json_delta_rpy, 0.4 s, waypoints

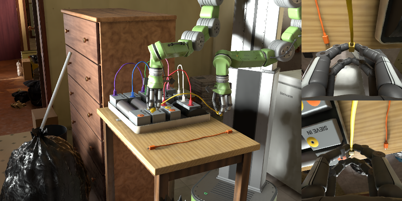R 577 -226 133, 6 -5 -100, 68 73 1, 2, tips 18 -9 146, 18 9 146, -18 5 146, -18 -5 145. L 310 0 82, -5 4 -100, -57 -82 0, 9, tips 18 12 147, 18 -13 146, -18 -6 144, -18 6 144. Base. Camera 1769 576 636, -78 -54 -31, -57 82 0

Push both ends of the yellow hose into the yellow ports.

{"right": {"position": {"x": -8.2, "y": -11.6, "z": 52.0}, "rotation": {"roll": 2.8, "pitch": 3.5, "yaw": 3.1}, "grip": 0.00, "thumb": {"thumb_x": 0.0, "thumb_y": 18.0, "thumb_z": -9.0}, "index": {"index_x": 0.0, "index_y": -25.0, "index_z": -14.0}, "middle": {"middle_x": 0.0, "middle_y": -23.0, "middle_z": -14.0}, "ring": {"ring_x": 0.0, "ring_y": 23.0, "ring_z": -13.0}}, "left": {"position": {"x": -7.5, "y": -12.2, "z": -54.9}, "rotation": {"roll": 3.1, "pitch": 4.9, "yaw": -4.8}, "grip": 0.00, "thumb": {"thumb_x": 0.0, "thumb_y": -16.2, "thumb_z": -8.1}, "index": {"index_x": 0.0, "index_y": 24.0, "index_z": -12.0}, "middle": {"middle_x": 0.0, "middle_y": 15.2, "middle_z": -8.1}, "ring": {"ring_x": 0.0, "ring_y": -15.4, "ring_z": -8.2}}, "base": {"forward": 0.1, "left": -0.1, "turn_left": 0.0}}
